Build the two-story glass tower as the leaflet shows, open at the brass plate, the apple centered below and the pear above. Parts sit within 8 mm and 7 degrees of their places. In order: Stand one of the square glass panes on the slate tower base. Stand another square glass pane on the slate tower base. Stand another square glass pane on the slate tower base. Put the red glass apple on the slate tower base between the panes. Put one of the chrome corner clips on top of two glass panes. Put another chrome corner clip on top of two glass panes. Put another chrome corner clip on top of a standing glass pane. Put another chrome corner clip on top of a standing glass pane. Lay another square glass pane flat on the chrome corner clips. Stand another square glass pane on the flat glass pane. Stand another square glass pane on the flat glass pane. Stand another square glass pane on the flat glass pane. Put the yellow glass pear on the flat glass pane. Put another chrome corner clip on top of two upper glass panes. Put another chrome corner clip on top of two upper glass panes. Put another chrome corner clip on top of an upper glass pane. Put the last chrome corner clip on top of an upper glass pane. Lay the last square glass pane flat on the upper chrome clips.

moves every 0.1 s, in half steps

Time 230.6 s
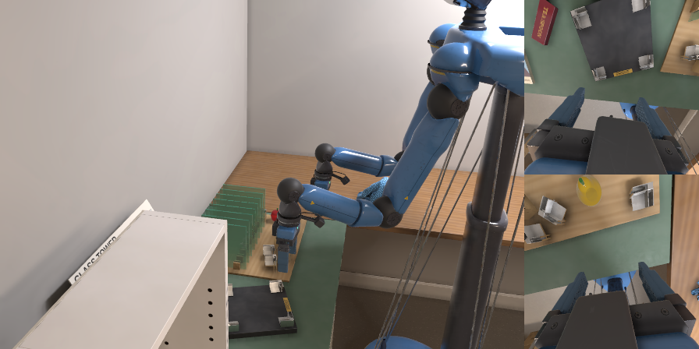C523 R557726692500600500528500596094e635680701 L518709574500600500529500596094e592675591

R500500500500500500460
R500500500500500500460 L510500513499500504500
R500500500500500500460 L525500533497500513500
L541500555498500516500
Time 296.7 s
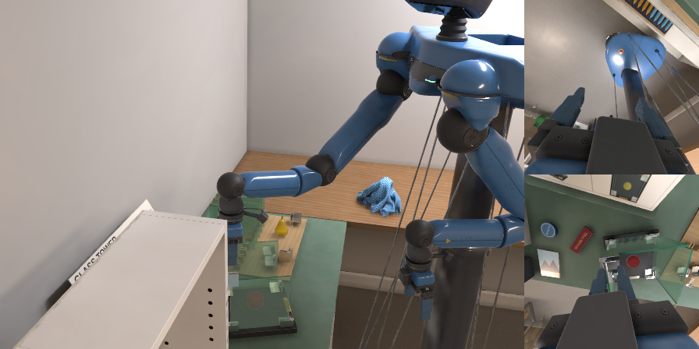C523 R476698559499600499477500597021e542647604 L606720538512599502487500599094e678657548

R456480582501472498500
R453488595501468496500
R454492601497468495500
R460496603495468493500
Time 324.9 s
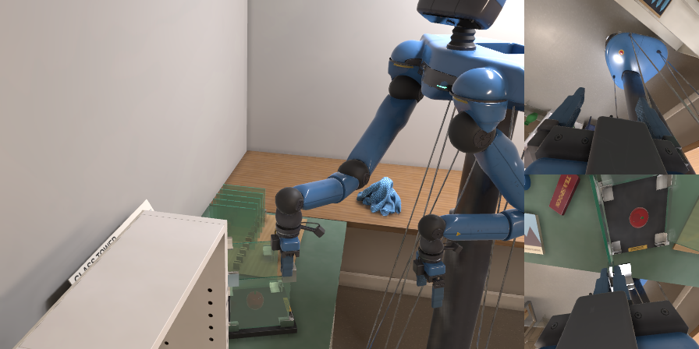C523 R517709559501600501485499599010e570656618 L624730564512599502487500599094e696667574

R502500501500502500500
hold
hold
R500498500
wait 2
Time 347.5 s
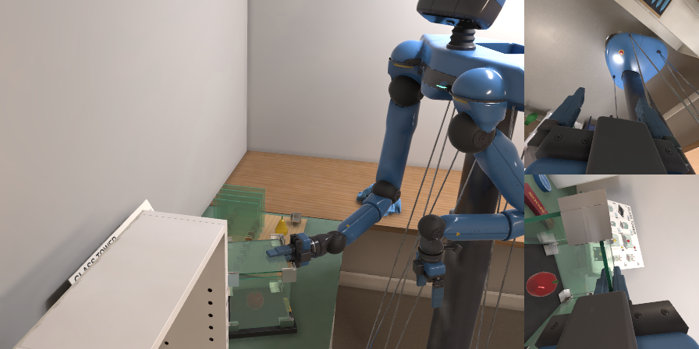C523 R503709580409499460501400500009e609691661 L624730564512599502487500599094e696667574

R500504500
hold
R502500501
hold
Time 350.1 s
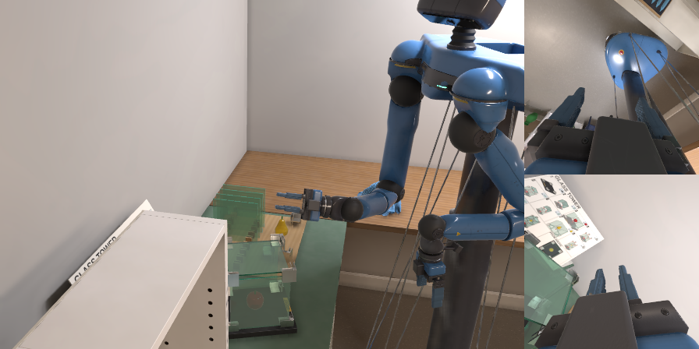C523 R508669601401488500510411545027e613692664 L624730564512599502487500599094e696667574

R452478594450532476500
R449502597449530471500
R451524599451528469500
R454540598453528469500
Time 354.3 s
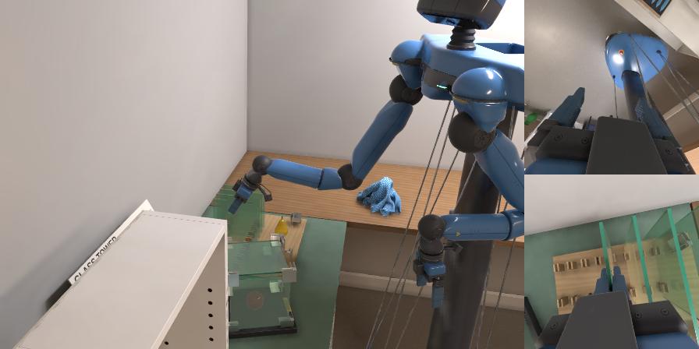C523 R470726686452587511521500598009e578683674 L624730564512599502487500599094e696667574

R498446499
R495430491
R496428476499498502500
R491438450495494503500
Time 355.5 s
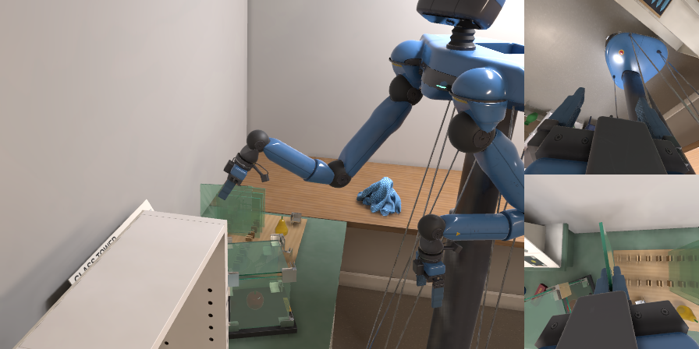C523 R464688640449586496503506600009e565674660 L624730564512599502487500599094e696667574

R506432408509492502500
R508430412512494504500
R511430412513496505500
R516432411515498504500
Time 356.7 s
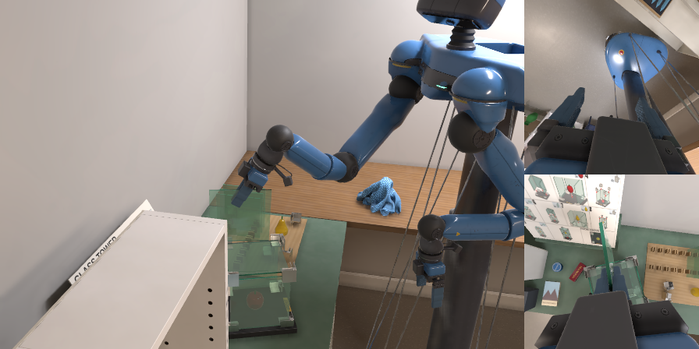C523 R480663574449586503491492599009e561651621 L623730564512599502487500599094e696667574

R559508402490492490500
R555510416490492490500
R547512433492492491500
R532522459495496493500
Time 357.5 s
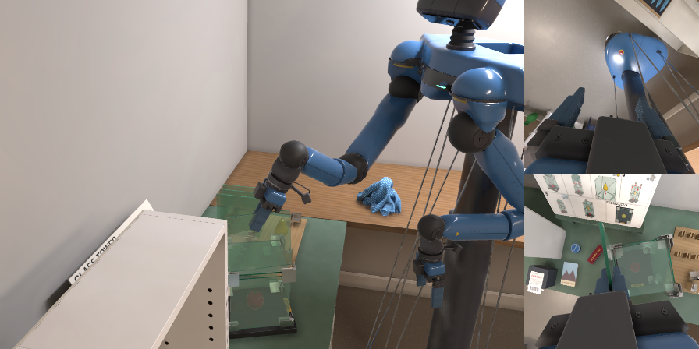C523 R492670555457590493484500599009e567649614 L623730564512599502487500599094e696667574

hold
hold
hold
hold
R500500503
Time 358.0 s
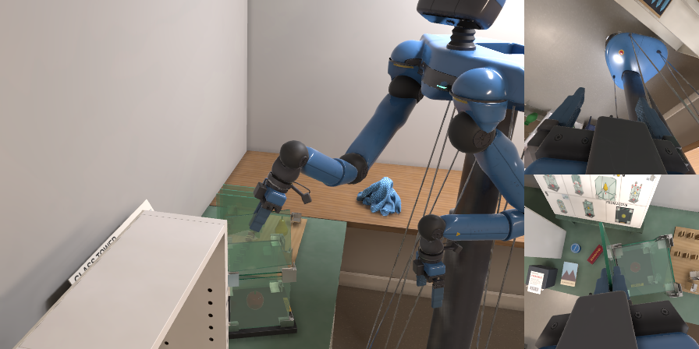C523 R493670555456590493484500599009e567649614 L624730564512599502487500599094e696667574

R502502501
R502506501
R503508502
R503508502
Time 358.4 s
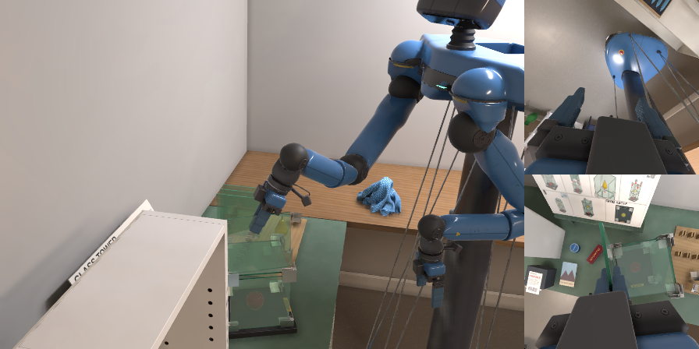C523 R493672555456590493484500599009e567650614 L624730564512599502487500599094e696667574

R502508501
R500506500
R496504499
R496502499
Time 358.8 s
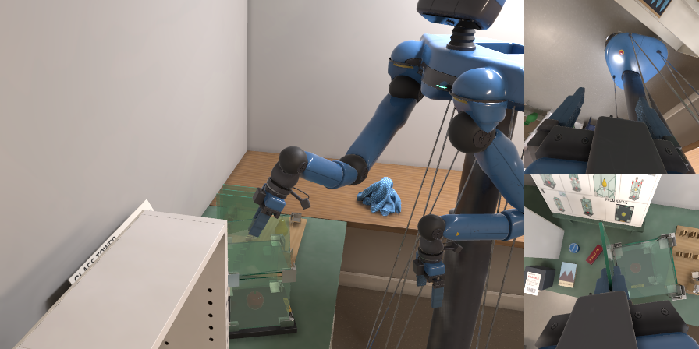C523 R492674555457590493484500599009e567651615 L624730564512599502487500599094e696667574

R500504500
R503506500499502504500
R506506502
R509504502499500504500
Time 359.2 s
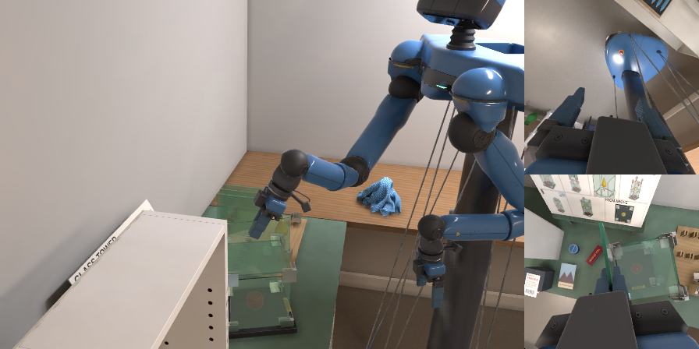C523 R493676555455589493485500599009e568652615 L624730564512599502487500599094e696667574

R509504502499500504500
R509504502499500504500
R509504502499500504500
R509504502499500504500
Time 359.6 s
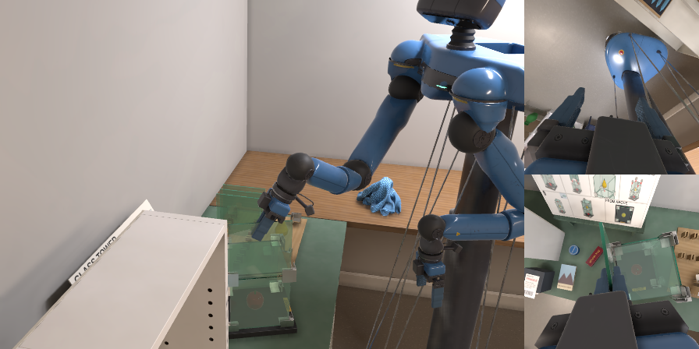C523 R494677556451587492485500599009e571656616 L624730564512599502487500599094e696667574

hold
hold
hold
R500500500500500500518
hold
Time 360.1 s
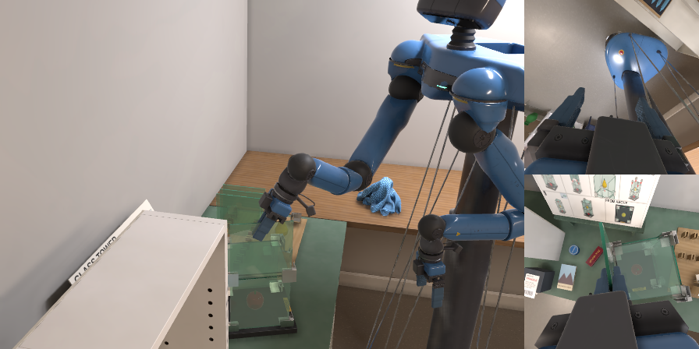C523 R495677556451587492485500599009e571657616 L624730564512599502487500599094e696667574

R500498500
hold
hold
hold
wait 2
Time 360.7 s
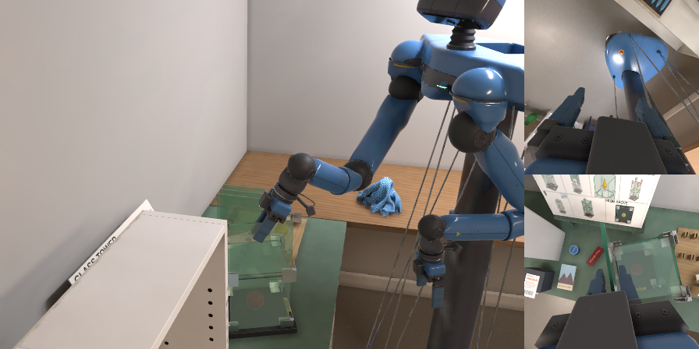C523 R495677556451587492485500599027e571657616 L624730564512599502487500599094e696667574

R515476504
R529450505
R537436508
R536436513502502501500
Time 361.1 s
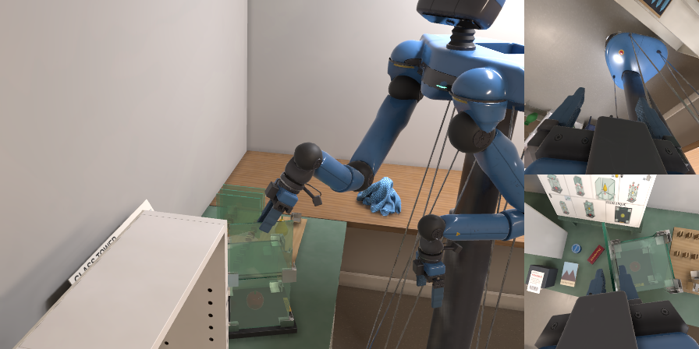C523 R500668557451587492485500599027e573657615 L624730564512599502487500599094e696667574

R517456524503504500500
R492480539506508499500
R467500565509512502500
R451512586510516503500
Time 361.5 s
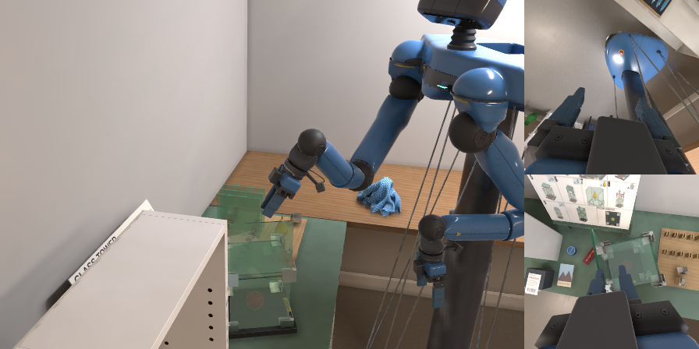C523 R499663566450586498490496599027e571657617 L624730563512599502487500599094e696667574

R448516599510518503500
R453516605510518503500
R462516610510518503500
R468516609510516503500
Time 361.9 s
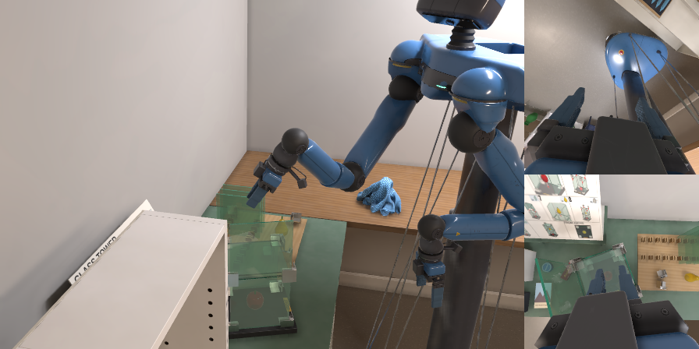C523 R490666586449585510502490599027e568662626 L623730564512599502487500599094e696667574

R475518613509514505500
R485518613506510505500
R498522610502504507500
R507526607498494509500
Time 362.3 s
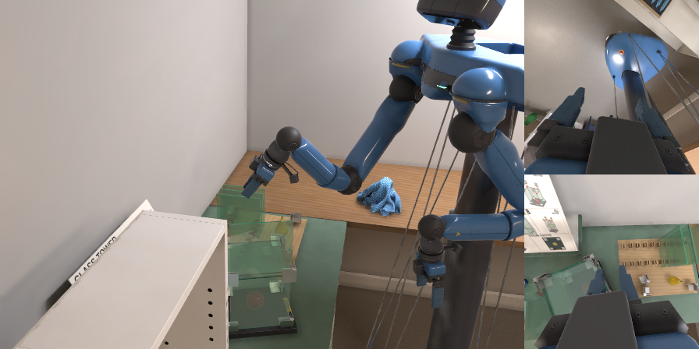C523 R486671614446582519511485598027e570671639 L624730564512599502487500599094e696666575

R518532600491484511500
R520540594487478510500
R510548594487482507500
R497552594488490503500
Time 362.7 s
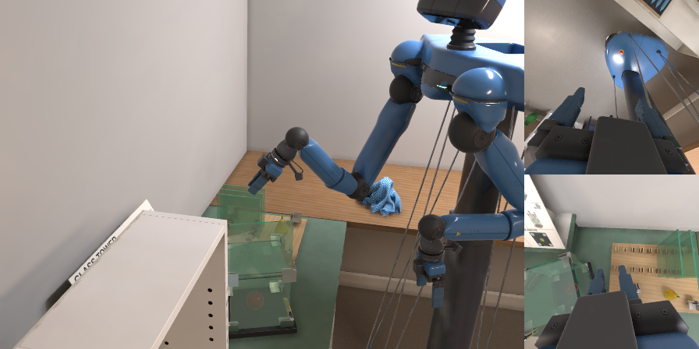C523 R489680636439579504499494600027e582684657 L624730564512599502487500599094e696667575

R486552596491498498500
R482552598495506496500
R486554599498512493500
R492554601499514492500
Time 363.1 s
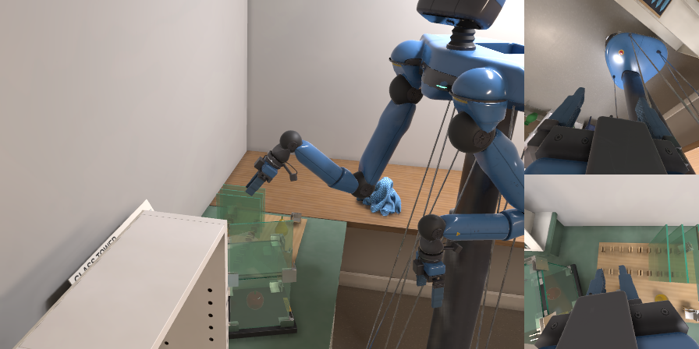C523 R487692658441581502502499600027e588687667 L624730564512599502487500599094e696666575

R497552602499516492500
R501552602498516493500
R507550602499516492500
R510550597499518492500
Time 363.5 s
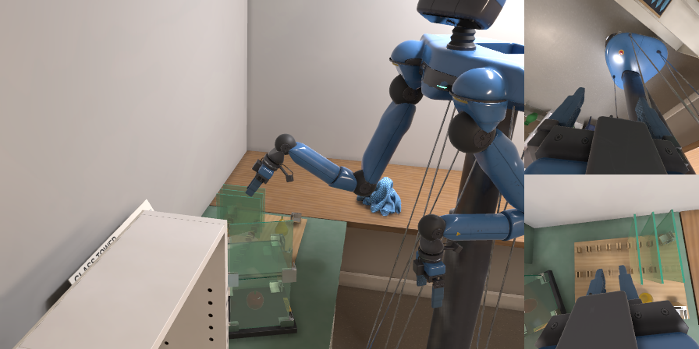C523 R487703681447585507513500599027e590688673 L624730564512599502487500599094e696666574

R510540579499514494500
R510528556501510496500
R506514528
R502504507501502498500
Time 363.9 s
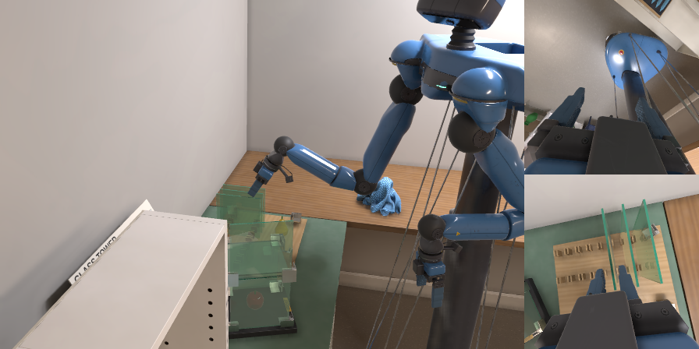C523 R489710694451586511521500598027e592688676 L624730564512599502487500599094e696666574

hold
hold
hold
hold
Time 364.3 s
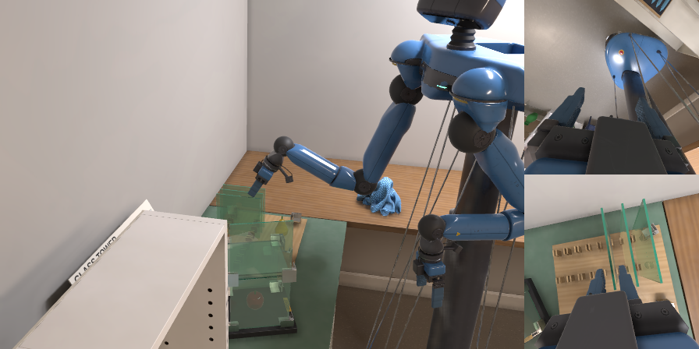C523 R489710694451587511521500598027e592688676 L624730564512599502487500599094e696667574

R490516503
R479532504
R476538504
R476538504
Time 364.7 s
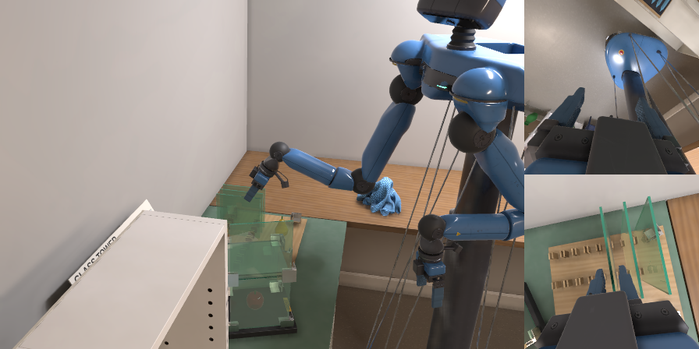C523 R485717694451587511521500598027e590688676 L624730564512599502487500599094e696667574

R479538504
R479534504
R482532504
R485528503
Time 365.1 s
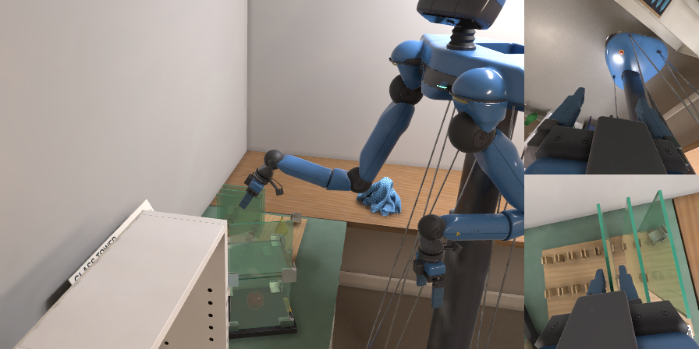C523 R480725695451587511521500598027e587687677 L624730564512599502487500599094e696666574

R492516501
R497504500
hold
hold
R500500500498500499473
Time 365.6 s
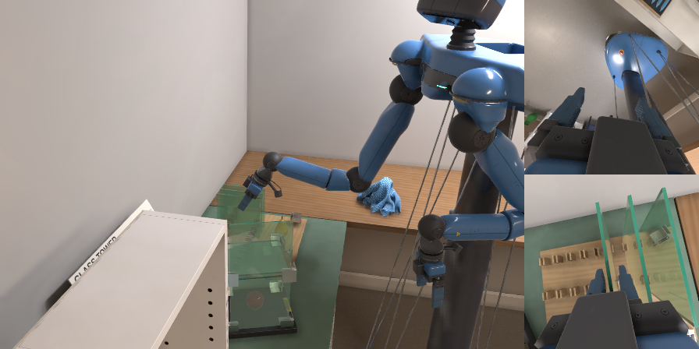C523 R480726696451587511521500598027e586687677 L624730564512599502487500599094e696667574

R500500500
hold
hold
hold
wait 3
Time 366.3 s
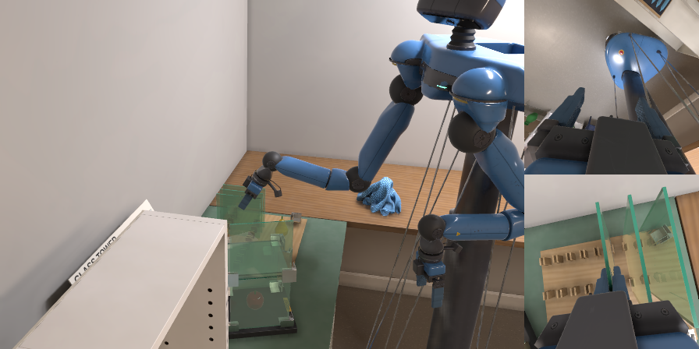C523 R480726696452587510521500598009e586687677 L624730564512599502487500599094e696667574

R500474500
R501448498
R495430493500496503500
R492428484500492503500
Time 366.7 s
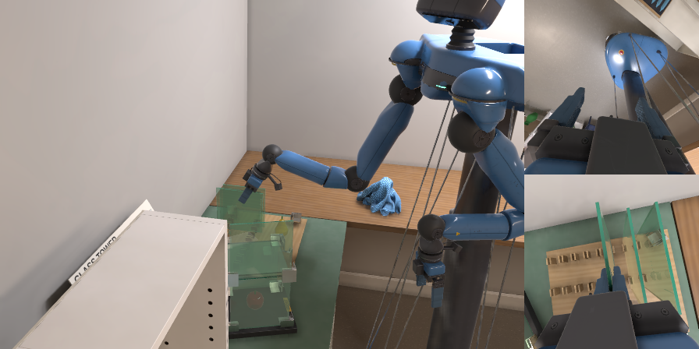C523 R479718695452587510520500598009e584686677 L623730564512599502487500599094e696667574

R481438460500480500500
R471452437501468498500
R465456419501458498500
R462450409503452500500
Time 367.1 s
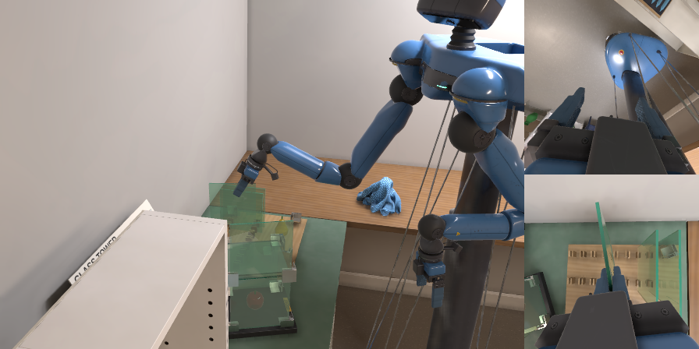C523 R474706682452588499497500600009e576682676 L624730564512599502487500599094e696667574

R466446407503452500500
R472444407504452501500
R476440405504452501500
R480438406503452502500
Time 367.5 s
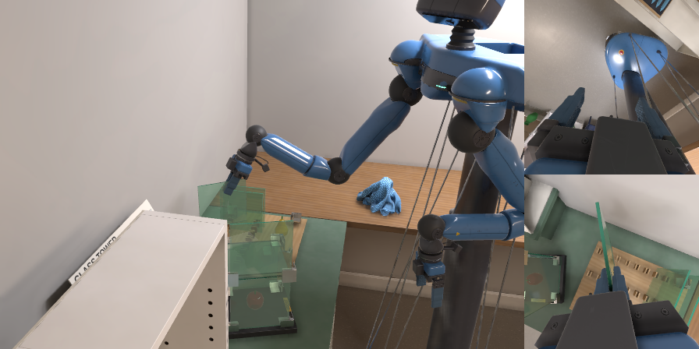C523 R466695661456589484461497592009e565675671 L623730564512599502487500599094e696667574

R482438407505452504500
R483438408506452505500
R488436409505454507500
R491436411505454507500
